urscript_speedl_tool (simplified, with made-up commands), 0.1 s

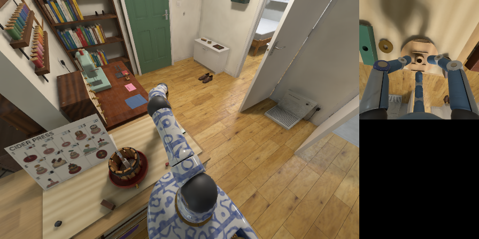R -110 764 702, 0 100 -1, -26 1 97, 40, tips 0 -28 146, 24 14 147, -24 13 146. Base. Camera 856, 0 76 66, 100 0 0

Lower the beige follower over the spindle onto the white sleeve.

speedl(in_tool([-0.026, 0.034, 0.021, 0.01, 0.01, 0.26]), a=5)
rq_move(183)
set_thumb([0.000, 0.000, 0.000])
set_index([0.000, 0.000, 0.000])
set_middle([0.000, 0.000, 0.000])
set_base([0.000, 0.000, 0.00])
